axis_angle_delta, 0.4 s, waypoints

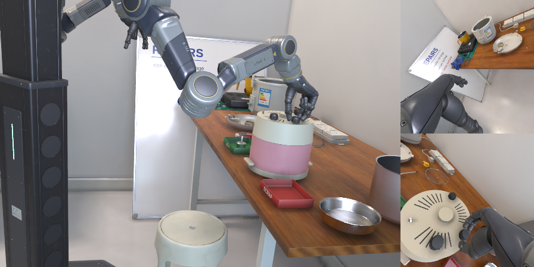R 424 -546 213, 0 1 -100, 87 -48 -1, 31, tips 16 24 124, 24 70 125, 7 70 125, -10 41 61, -22 40 55. L 514 217 348, 0 0 -100, -100 0 0, 96, tips 15 12 123, 23 -106 124, 6 -106 125, -10 -40 66, -21 -39 60. Base. Camera -701 -907 460, 81 51 -28, 55 -83 9

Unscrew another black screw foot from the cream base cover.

right position: 0.1 0.1 -0.1; rotation: -0.01 0.01 -1.00 50.1; gripper: 3.2; thumb: 0.0 -0.1 0.0; index: 0.0 0.0 0.0; middle: 0.0 0.0 0.0; ring: 0.0 0.0 0.5; little: 0.1 -0.1 0.4
left position: 0.0 0.0 0.0; rotation: -0.53 -0.83 -0.16 0.1; thumb: 0.0 0.0 0.0; index: 0.0 0.0 0.0; middle: 0.0 0.0 0.0; ring: 0.0 0.0 0.0; little: 0.0 0.0 0.0
